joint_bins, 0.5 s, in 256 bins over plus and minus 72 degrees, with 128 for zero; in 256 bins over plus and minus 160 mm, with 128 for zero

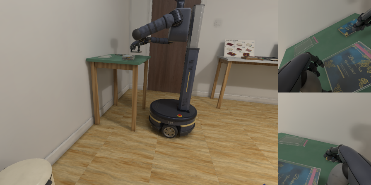R joints 22 58 -38 114 36 -32 60, 555 -201 867, 28 52 -81, 95 -2 31, 79, tips 7 -1 123, 21 93 126, 4 93 125, -12 94 122, -28 95 107. L joints 65 16 -84 110 27 -91 99, 492 -49 853, 5 -19 -98, -99 -13 -3, 44, tips 12 -6 124, 14 -88 126, 6 -44 74, -10 -41 66, -22 -39 60. Torso joints 650. Base. Camera -19 1538 956, 25 -91 -34, -96 -28 4

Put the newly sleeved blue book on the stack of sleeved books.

128 128 128 128 128 128 128 204 134 129 128 128 128 128 128 128 128 128 128 128 128 128 128 128 128 128 128 128 128 128 116 130 128 128 129 128 128 128 128 128 128 128 128 128 128 128 128 128 128 128
